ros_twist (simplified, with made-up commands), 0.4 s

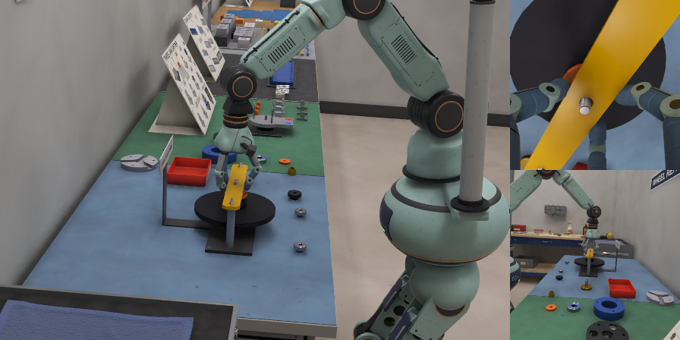R 485 189 978, 1 1 -100, 100 1 1, 43, tips 0 -35 147, 22 16 145, -21 16 144. Base. Camera 353 1841 1648, 4 -93 -36, -100 -7 6

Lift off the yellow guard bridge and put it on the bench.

twist: {linear: {x: 0.000, y: 0.000, z: 0.048}, angular: {x: 0.00, y: 0.00, z: 0.00}}
gripper: {position: 0.028}
thumb: {thumb_x: 0.000, thumb_y: -0.004, thumb_z: 0.002}
index: {index_x: 0.005, index_y: -0.005, index_z: -0.001}
middle: {middle_x: -0.002, middle_y: -0.003, middle_z: 0.000}
cmd_vel: {linear: {x: 0.000, y: 0.000}, angular: {z: 0.000}}
